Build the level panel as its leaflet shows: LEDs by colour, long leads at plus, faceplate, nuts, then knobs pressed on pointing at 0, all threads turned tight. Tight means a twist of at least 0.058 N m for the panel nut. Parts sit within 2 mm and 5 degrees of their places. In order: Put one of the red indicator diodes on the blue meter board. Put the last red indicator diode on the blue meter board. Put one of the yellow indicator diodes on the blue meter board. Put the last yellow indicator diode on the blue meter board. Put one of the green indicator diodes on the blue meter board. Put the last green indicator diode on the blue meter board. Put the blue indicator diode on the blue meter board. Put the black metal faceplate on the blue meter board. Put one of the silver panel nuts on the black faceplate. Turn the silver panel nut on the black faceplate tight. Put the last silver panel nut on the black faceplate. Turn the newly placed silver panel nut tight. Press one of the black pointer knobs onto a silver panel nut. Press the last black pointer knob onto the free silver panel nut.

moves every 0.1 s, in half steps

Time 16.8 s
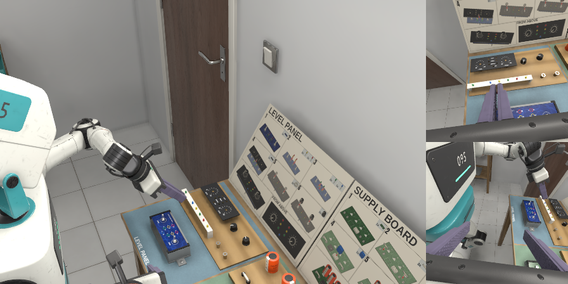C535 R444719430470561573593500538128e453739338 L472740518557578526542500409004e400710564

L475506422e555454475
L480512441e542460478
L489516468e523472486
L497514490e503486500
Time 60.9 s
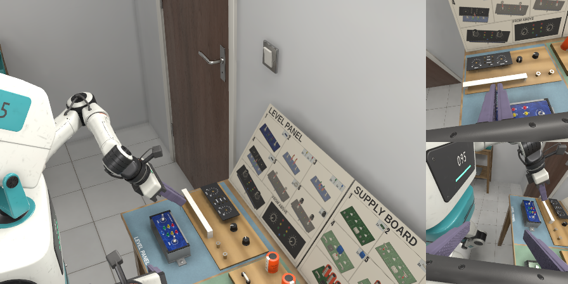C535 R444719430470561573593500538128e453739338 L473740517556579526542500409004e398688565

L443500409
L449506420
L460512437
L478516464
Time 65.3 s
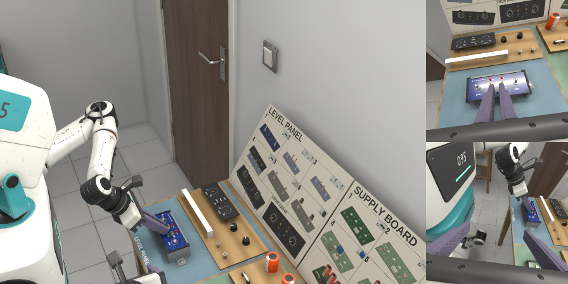C535 R444719430470561573593500538128e453739338 L461749498556579526542500409011e414690555

L510468509500508500540
L528462524500522500540e442478540
L545468538498540501540
L559486550498558501540
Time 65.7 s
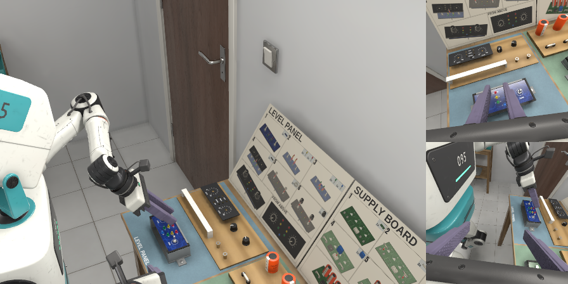C535 R444719430470561573593500538128e453739338 L468742504559580513521500402041e402687563

L566500554499566498540e380526558
L561504551499566498521e407518535
L554504546499562498500e440516519
L551504546500560497500e468512508
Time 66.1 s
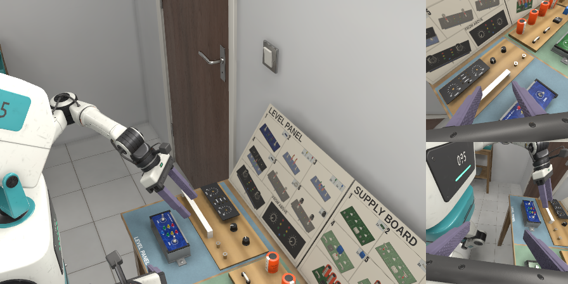C535 R444719430470561573593500538128e453739338 L480742514559580487479499402072e383691571

L550504544500560497500e496510501
L549502543502560499500e520518496
L549502543502558499500e545522489
L549504543500558500500e564524480
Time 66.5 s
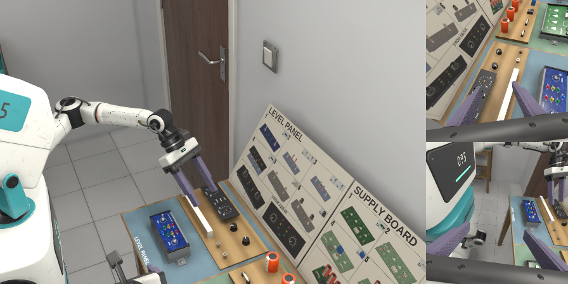C535 R444719430470561573593500538128e453739338 L491743524548579463439499421072e386694571

L549508543502556499500
L543520540500550497500
L538530536500542497500
L527532527502532499500
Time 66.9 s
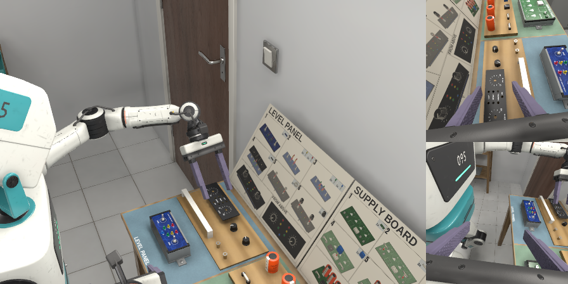C535 R444719430470561573593500538128e453738338 L501747533529578445412499452072e404699563

L510532512502520499500
L501522504502510499500
L500510503
hold
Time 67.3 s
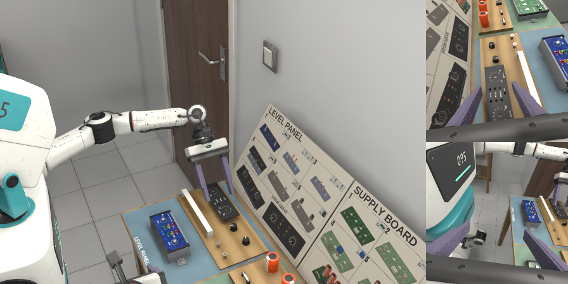C535 R444719430470561573593500538128e453738338 L501751533525578443409499459072e410701559

hold
L501502502
L501512502
L500520500
L500520500
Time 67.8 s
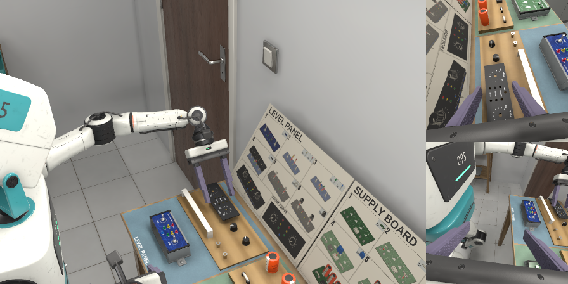C535 R444719430470561573593500538128e453738338 L501753534526579444409500458072e410702559

L501514502
hold
L500502500
L500500500500500500460
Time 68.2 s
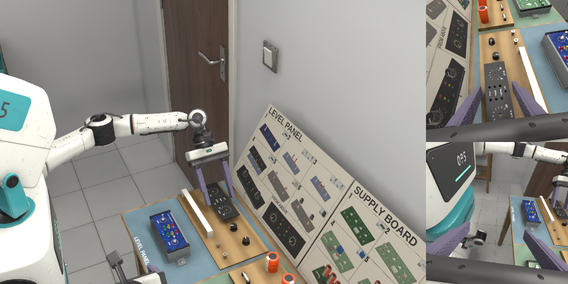C535 R444719430470561573593500538128e453738338 L501755534526579444409500458072e410703558

L500500500500500500460
L500500500500500500460
hold
hold
L500500500500500500460
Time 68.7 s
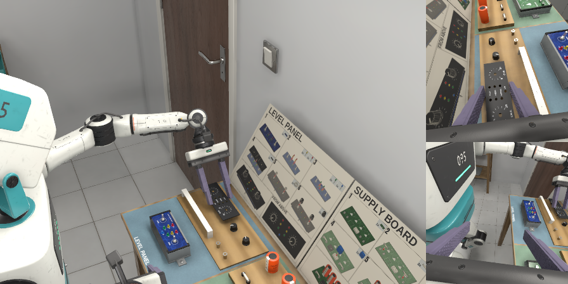C535 R444719430470561573593500538128e453738338 L502755534526579444409500458057e410703558

L500498500500500500490
L500490500500500500490
L499474498500500500490
L491452492
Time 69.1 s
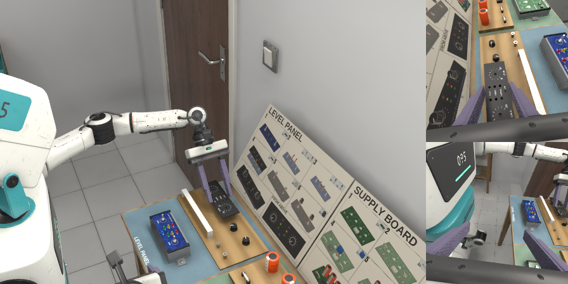C535 R444719430470561573593500538128e453738338 L501752533526579444409500458057e410702559

L482438481
L461446462
L443464444
L434484436
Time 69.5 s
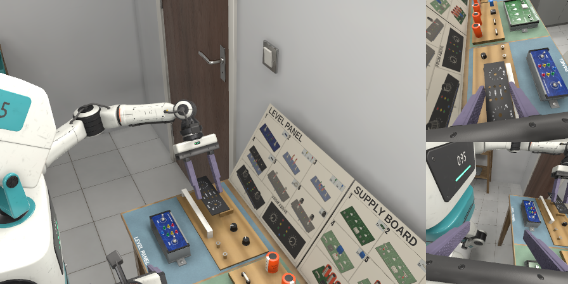C535 R444719430470561573593500538128e453738338 L492742524526579445409501458057e401698564

L431494433
L428500429e448496525
Re505502506 L428502429e453492518
L430502431
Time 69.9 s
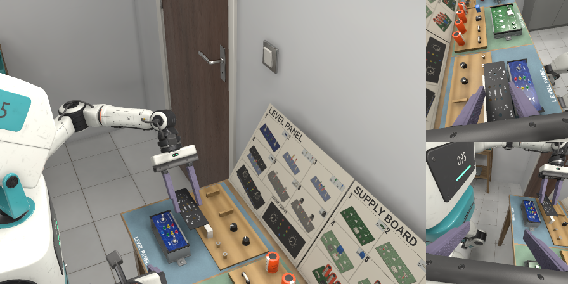C535 R444719430470561573592500538128e453739339 L476742509526579445409501458057e389697570

L432502434
L443502444
L456506456
L475508474
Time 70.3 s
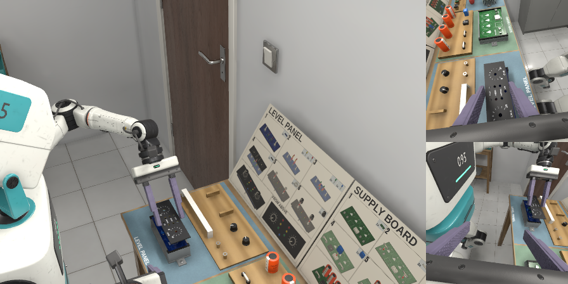C535 R444719430470561573593500538128e453739339 L465743498526579444409500458057e382697572

L488510489
hold
L499502498
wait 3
L501500502
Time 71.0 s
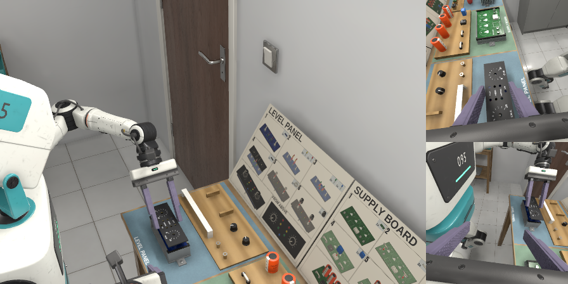C535 R444719430470561573593500538128e453739339 L464744497526579444409500458057e382698572

L501504502
L500508500
L500508500
L500510500
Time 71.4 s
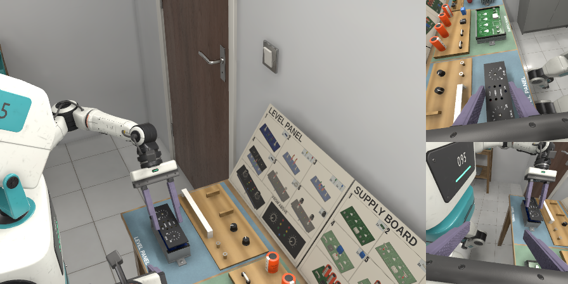C535 R444719430470561573593500538128e453739339 L464745497526579444409500458057e382698572

L500510500
L500510500
L500510500
L500510500
